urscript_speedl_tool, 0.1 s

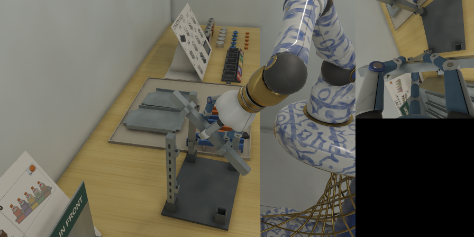R 70 457 643, -48 78 41, 23 56 -79, 34, tips 0 -30 147, 29 11 147, -11 7 142. Base. Camera 749, 0 55 84, 100 0 0

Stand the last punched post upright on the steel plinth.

speedl(in_tool([0.038, 0.157, -0.041, 1.06, -0.69, 0.17]), a=5)
rq_move(221)
set_thumb([0.000, 0.000, 0.000])
set_index([0.000, 0.000, 0.000])
set_middle([0.000, 0.000, 0.000])
set_base([0.000, 0.000, 0.00])
